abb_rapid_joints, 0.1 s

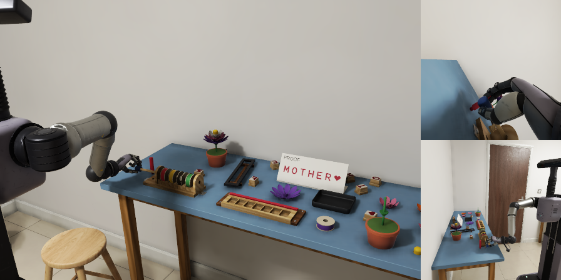R joints 90 -13 31 74 26 83 -46, 602 44 48, 68 -28 -68, 71 1 71, 16, tips 13 25 104, 20 53 105, 6 53 105, -9 36 47. Torso joints 791. Base. Camera -546 -1046 740, 79 50 -35, 52 -85 -5
MoveAbsJ [89.6,-13.3,30.7,73.8,25.5,82.8,-46.0], vmax, fine, tool0;
g_MoveTo 16.0;
Set_thumb [12.7,24.6,104.2];
Set_index [20.3,53.4,105.0];
Set_middle [6.3,53.0,105.4];
Set_ring [-8.8,35.6,47.3];
Set_torso [790.8];
Set_base [0.0,0.0,0.0];

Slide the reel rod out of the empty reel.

MoveAbsJ [87.8,-13.4,32.3,71.8,24.2,83.1,-48.2], vmax, fine, tool0;
g_MoveTo 3.3;
Set_index [20.3,54.4,105.5];
Set_ring [-8.8,35.3,48.0];
Set_base [0.0,-0.2,0.0];
